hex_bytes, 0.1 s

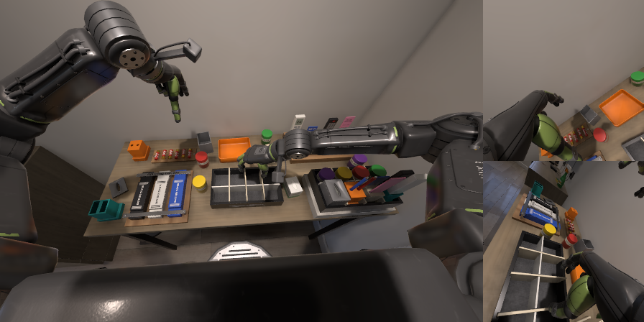R 41 518 305, -2 100 2, -92 -3 39, 66, tips 15 6 124, 24 87 126, 6 87 126, -10 40 65, -22 40 58. L -176 294 397, 0 100 0, 6 0 -100, 96, tips 15 12 123, 23 -106 124, 6 -106 125, -10 -40 67, -21 -39 59. Base. Head -3 56. Camera 620, 0 83 56, 100 0 0

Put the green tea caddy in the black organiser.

7888197EE8048008CE4F6800800800800800800800800800800800800800800800800800800800800800000800800800800800800800800800800800800800800800800800800800800
